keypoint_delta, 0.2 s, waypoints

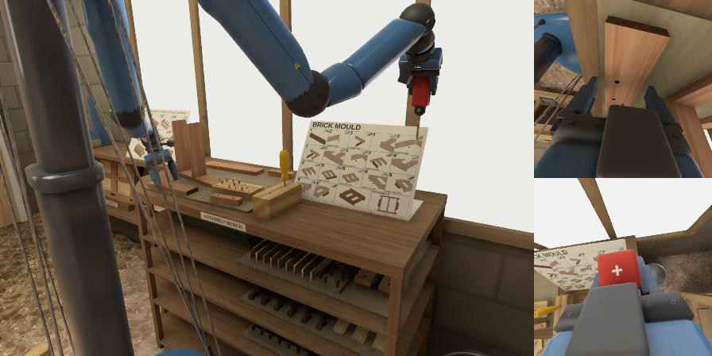R 430 64 985, 39 71 59, 83 0 -55, 46. L -421 414 1333, 31 93 -20, 54 0 84, 85. Base. Camera 455, -1 30 95, 100 3 0

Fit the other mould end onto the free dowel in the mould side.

R499499500509500495493500505 L499509500500500500500501500 B500500500
